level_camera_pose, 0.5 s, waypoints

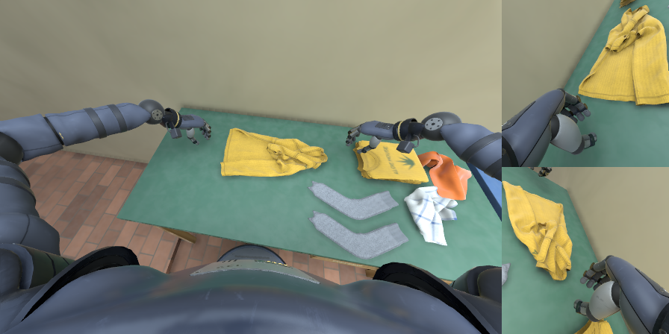R 392 494 398, -6 100 7, -64 -9 77, 30, tips 15 24 125, 21 69 126, 4 70 126, -13 70 122, -27 72 109. L -205 532 468, 3 100 2, -77 4 -64, 30, tips 15 -24 125, 21 -69 125, 4 -69 125, -12 -70 121, -28 -71 110. Base. Head 3 58. Camera 1415, 0 85 53, 100 0 0
R598623349494600507436491577030t500500500i500500500m500500500r500500500l500500500 L449633367503600502423504436030t500500500i500500500m500500500r500500500l500500500 B500500500 E500500

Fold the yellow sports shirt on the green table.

R551629346496600503416494553030t500499500i500501500m500501500r500501500l500501500 L461637379503600502414504449031t500501500i500499500m500499500r500499500l500499500 E499500
